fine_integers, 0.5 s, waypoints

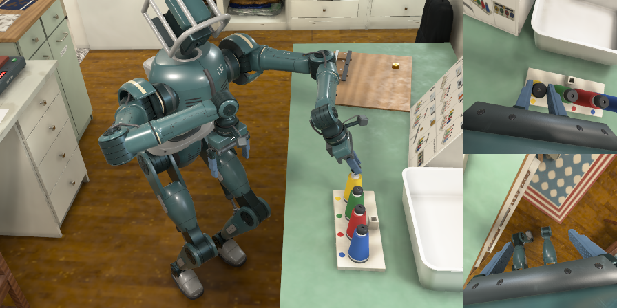R 392 -140 209, 0 0 -100, 0 -100 0, 110. L 623 158 155, 37 34 -87, 67 -74 -1, 28. Base. Camera 1292 -829 1168, -61 47 -63, 65 75 -7
39209,-13982,20944,-31413,0,3,11000,62254,15782,15488,-26675,-10293,-7125,2844,0,0,0

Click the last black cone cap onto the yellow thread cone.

39214,-13979,20944,-31416,1,3,11000,62282,15840,13327,-26667,-10304,-7137,10,-8,-6,1
